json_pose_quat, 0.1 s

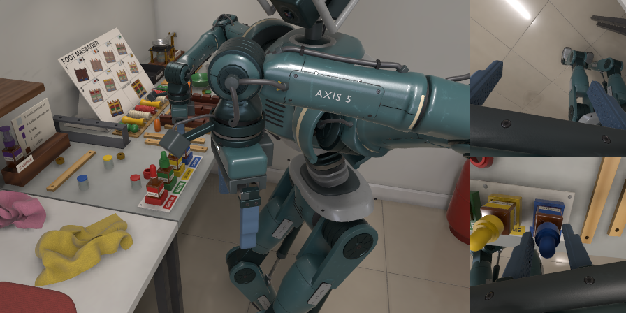R 295 -320 98, 0 0 -100, -15 -99 0, 37. L 305 396 373, 0 0 -100, 0 -100 0, 110. Base. Camera 423 839 753, -21 -82 -53, -97 25 1
{"right": {"position": [0.295, -0.320, 0.098], "rotation": [0.001, -0.997, 0.077, -0.001], "gripper": 0.037}, "left": {"position": [0.305, 0.396, 0.373], "rotation": [0.000, -1.000, 0.000, 0.000], "gripper": 0.110}, "base": [0.000, 0.000, 0.000]}

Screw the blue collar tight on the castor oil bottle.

{"right": {"rotation": [0.001, -0.997, 0.076, -0.001], "gripper": 0.025}}
